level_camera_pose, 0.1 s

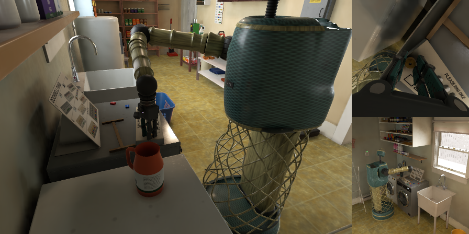R -117 514 798, 0 100 0, -67 0 74, 25. Base. Camera 573, 0 47 88, 100 -1 0
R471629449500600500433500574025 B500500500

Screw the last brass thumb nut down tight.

R471629449500600500433500574016
